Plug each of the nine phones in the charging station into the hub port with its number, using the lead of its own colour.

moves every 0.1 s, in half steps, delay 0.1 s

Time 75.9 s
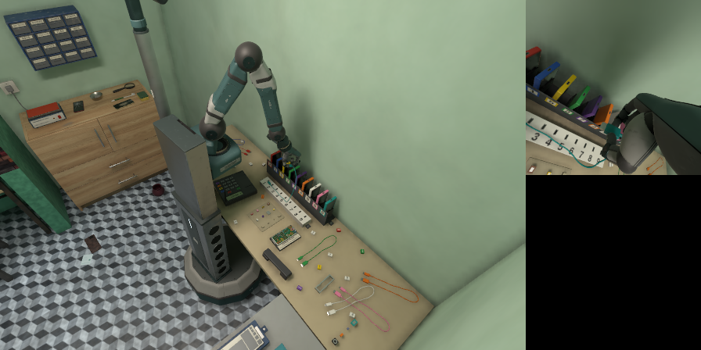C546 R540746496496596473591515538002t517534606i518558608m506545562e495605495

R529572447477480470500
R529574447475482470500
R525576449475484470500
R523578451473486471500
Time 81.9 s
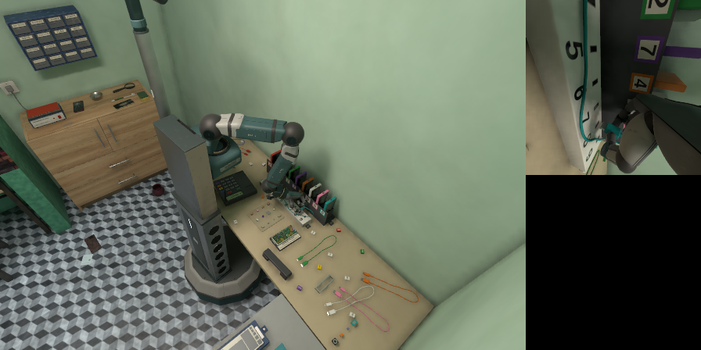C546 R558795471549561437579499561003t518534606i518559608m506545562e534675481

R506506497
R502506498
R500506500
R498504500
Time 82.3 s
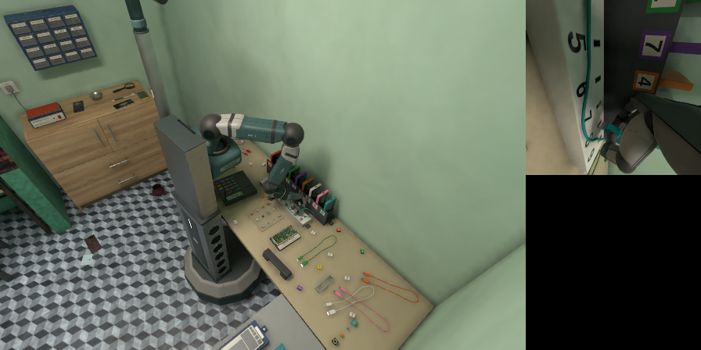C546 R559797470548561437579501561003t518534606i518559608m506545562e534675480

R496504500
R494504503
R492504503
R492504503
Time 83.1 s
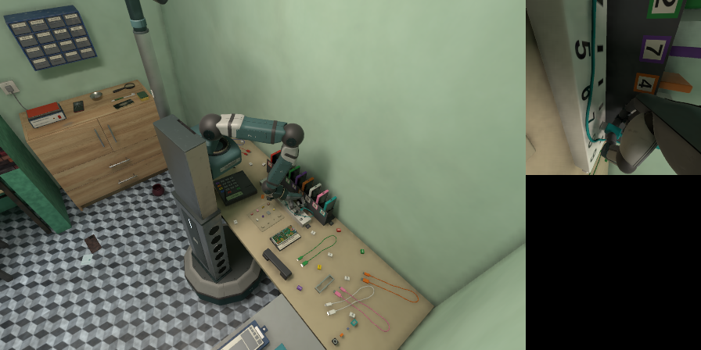C546 R558797471548561437579500561003t518534606i518559608m506545562e534676481

hold
R496504502502502496500
R494504503505504491500
R492504505507504491500
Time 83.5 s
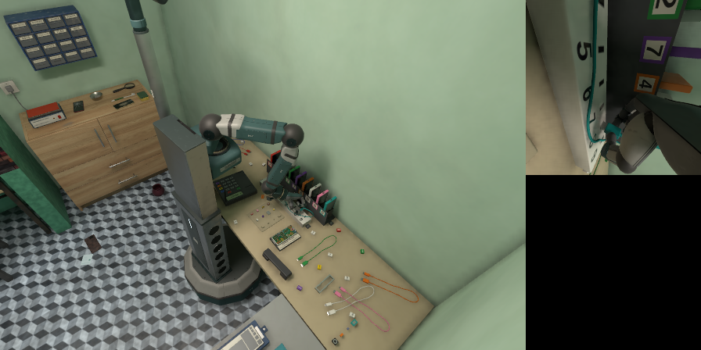C546 R558797471549561437580499561003t518534606i518559608m506545562e534677481

R493504507507504491500
hold
R496504504502500498500
R496504502
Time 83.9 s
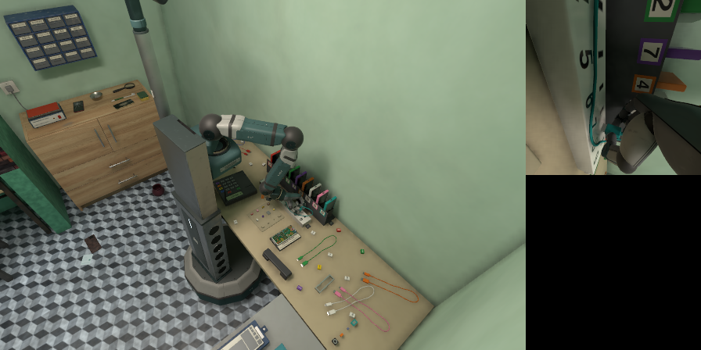C546 R557797471551560439581491558003t517534606i518559608m506545562e534680481

hold
hold
R496506502t503518489i504481488
R498508500502502502500t503520488i504480487
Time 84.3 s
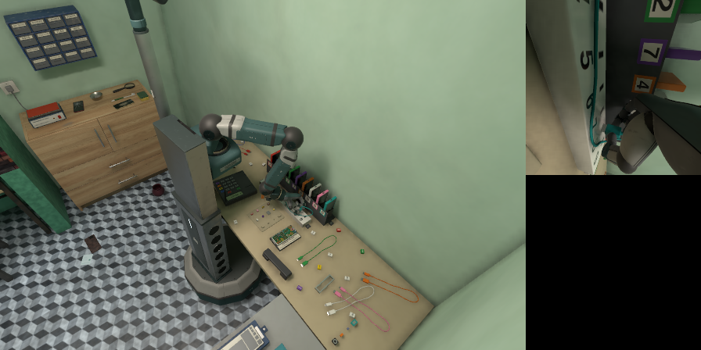C546 R557797471551560439581491558003t517534606i518559608m506545562e534680481

R498510500515508510500
R498510500524512518500
R496512502505502506500t505520488i504479486
R494512503479488488500
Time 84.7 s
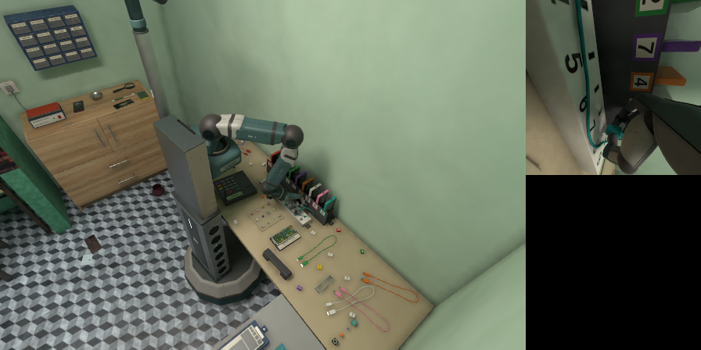C546 R557798471544569442584490553002t515535605i518559609m506545562e534676480

R494514505463482474500
R494516503463484472500
R496516500493498495500
R498516500522510520500
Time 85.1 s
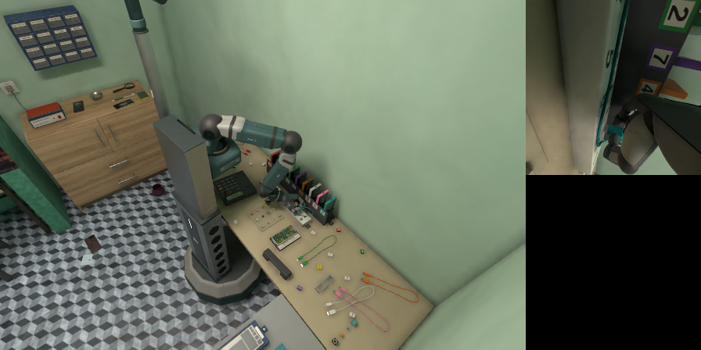C546 R557798472559548435577490563002t514535605i519559608m506545562e533688481

R498512500522508520500
R496512500509504509500
R496512502
hold
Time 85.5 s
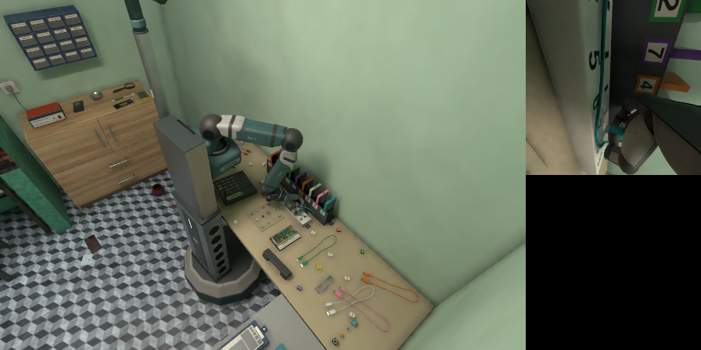C546 R557799471551560439581490558002t514535605i519559608m506545562e534682481

R496510502502500504500
R498510500517508512500
R498510498532518521500
R496510498535522523500
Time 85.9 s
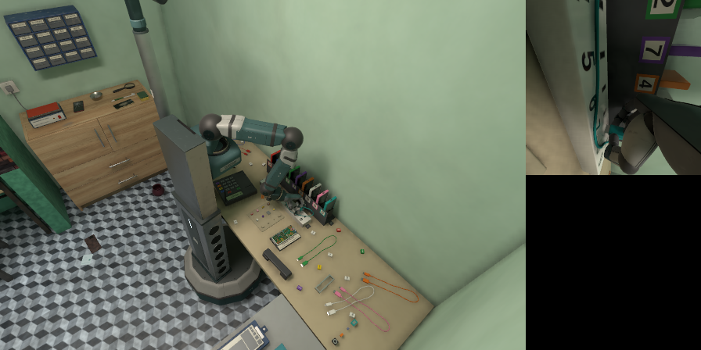C546 R557799471547565441583490555002t513535605i519559608m506545562e534679480

R496510498528518517500
R494510501505504506500
R494508505483488492500
R493508507466478479500
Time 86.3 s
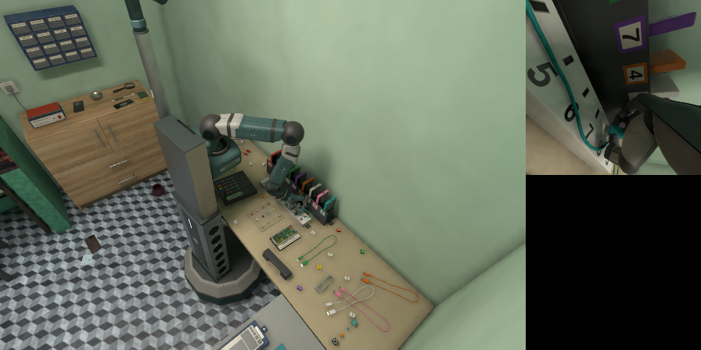C546 R557800471534579449589490544002t513535605i519559608m506545562e533672479

R493510507453474471500
R492510505443474460500
R492510503447480459500
R496510500485496490500
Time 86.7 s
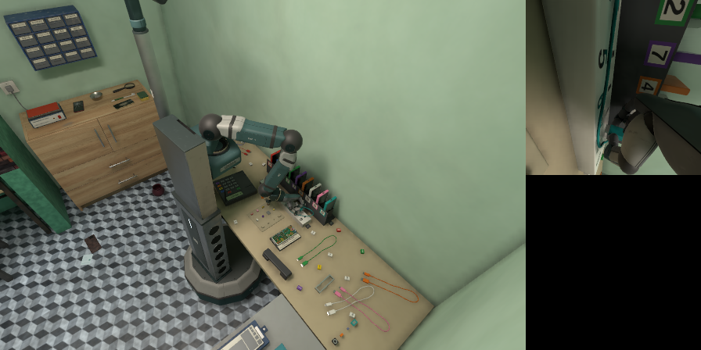C546 R557799471558550436578490562002t514535605i519559608m506545562e533688481

R502508498527510523500
R502506498542516534500
R500506498537518530500
R498508498522512520500
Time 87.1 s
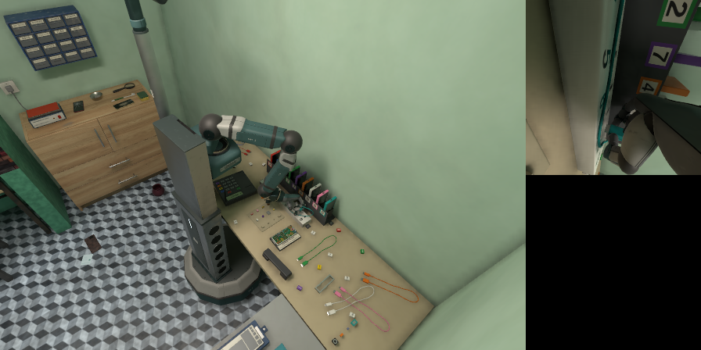C546 R557799471553558438580490559002t514535605i519559608m506545562e534683481

R496508502
hold
hold
R494508503509504505500
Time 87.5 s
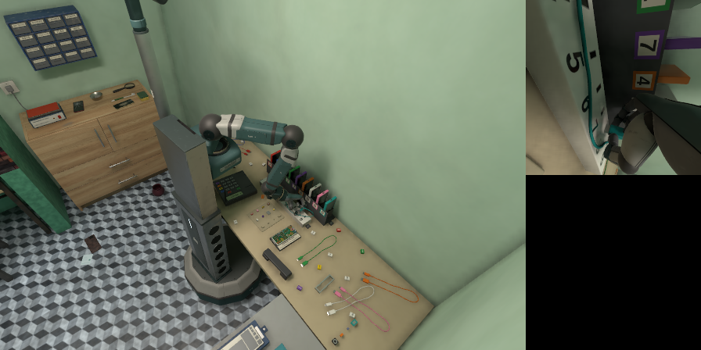C546 R557799471545568442584491554002t514535605i519559608m506545562e534678480

R496508500517510510500
R496508498524516514500
R494508499524516514500
R494508501504504504500
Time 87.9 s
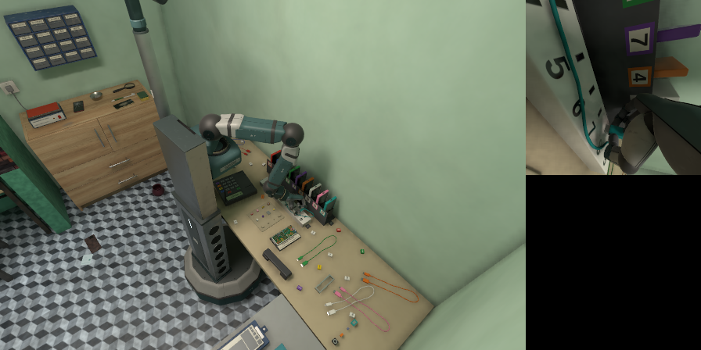C546 R557800471537576447588490546002t514535605i519559608m506545562e533673479

R494508505481488492500
R495508507464478480500
R493508507453474471500
R494510505446476461500
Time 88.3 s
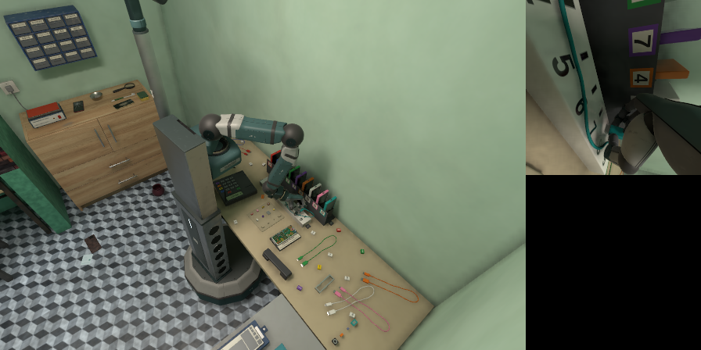C546 R557799471547565441583490555002t514535605i519559608m506545562e534682481

R494512503447480459500
R496510500485494490500
R500508498527510523500
R502506496542516534500
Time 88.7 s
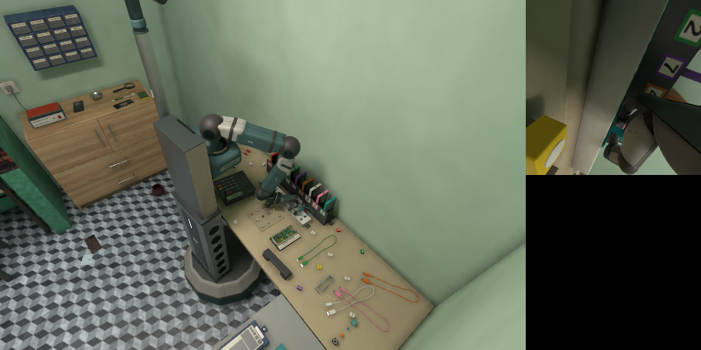C546 R557799471562541433575491565002t515535605i519559608m506545562e533692482

R500506498537518530500
R498506500522512518500
R496506502509504507500
hold
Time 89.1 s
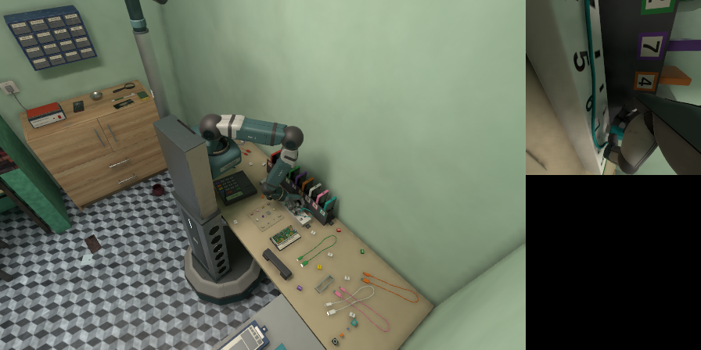C546 R557800471545567441584491554002t514535605i519559608m506545562e534679480

hold
hold
R496508502509504505500
R496508502517510510500
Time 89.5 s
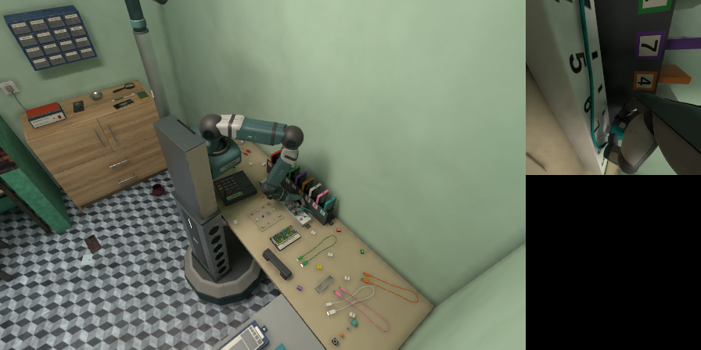C546 R557800471545568442584491553002t514535605i519559608m506545562e534678480

R496508500524514514500
R496508498524516514500
R494508501504504504500
R494508503481488492500
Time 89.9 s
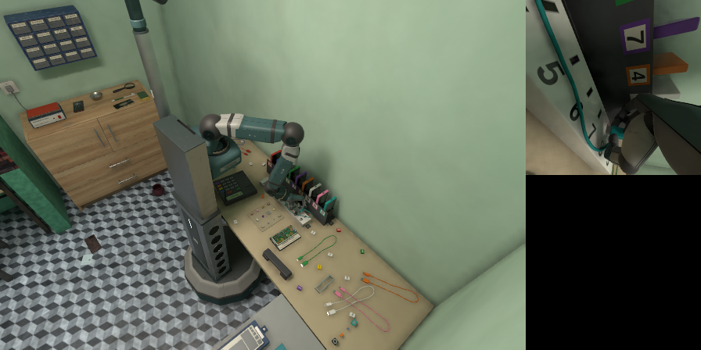C546 R557800471534579449589490544002t513535606i519559608m506545562e533673479

R494510505464478482500
R495510507453474471500
R492512505445474459500
R492514505447480459500
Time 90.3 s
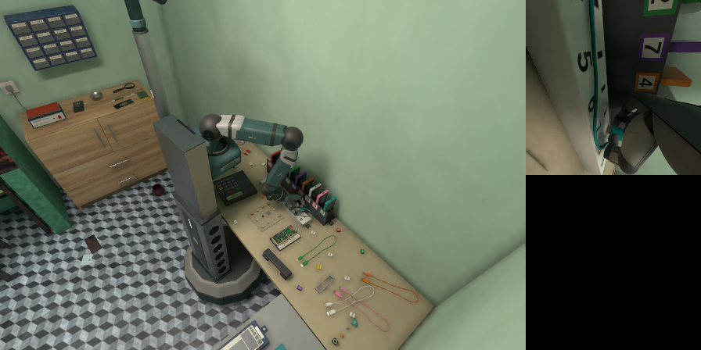C546 R557800471551561439581490558002t514535606i519559608m506545562e534682481

R496512500485494490500
R500510498527510523500
R502510496542516536500
R500510496537518530500
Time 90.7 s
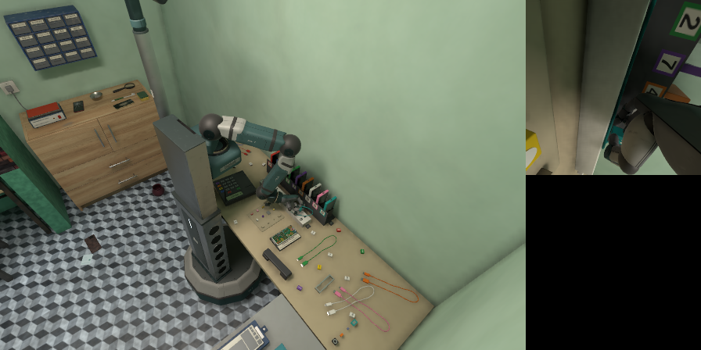C546 R557800472558550435578490562002t513535605i519559608m506545562e533689481

R496510498522512518500
R496510502509504507500
hold
R494510503
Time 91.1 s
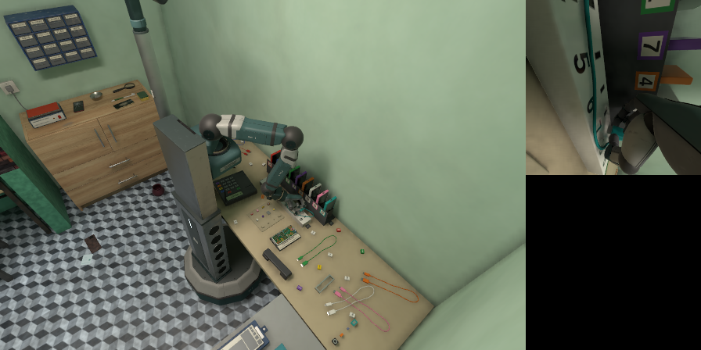C546 R557800471545568442584490553002t513535605i519559608m506545562e534679480

hold
R494510503498498500500t506515492i503484491
R496504502489494495500t502505498i501494498
R496500502483492490500t500499500i500501500
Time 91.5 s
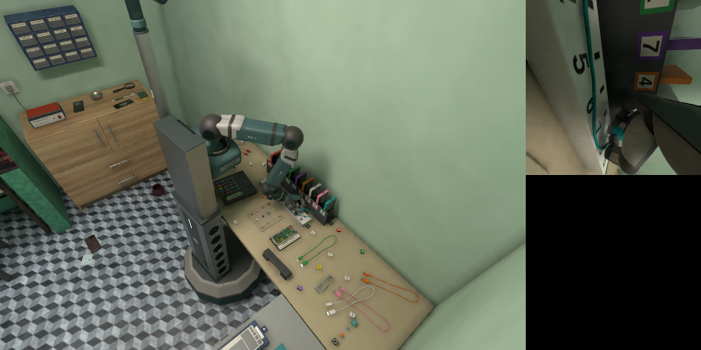C546 R557800471545568442584490554002t513535605i518559608m506545562e534679480

R496500500487494491500t500496501i501503500
R498498500t500494501i500504499
R500486500t502493502i499505499m500499505
R502472500t504497500i499503499m500499506
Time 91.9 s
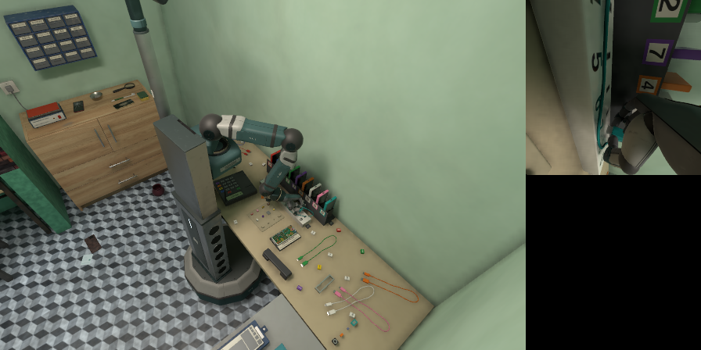C546 R557800471551561439581491558007t513531606i519562608m506545562e534682481

R502468498m500501507
R502470498t503501499m500500506
R502482498m500500505
R500494500m500499504
